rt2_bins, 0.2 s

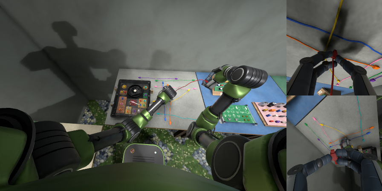R 514 -346 317, 32 24 -92, -88 43 -20, 8, tips 0 -14 129, 12 11 130, -12 12 131. L 561 -199 28, 9 -34 -94, 95 31 -2, 0, tips 0 10 147, 12 -11 144, -12 1 139. Base. Camera 102 2 792, 52 3 -85, 6 -100 0

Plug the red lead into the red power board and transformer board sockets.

0 126 129 117 128 128 128 255 128 128 128 128 128 128 128 128 128 131 133 138 128 128 128 255 128 128 128 128 128 128 128 128 128 128 128 128
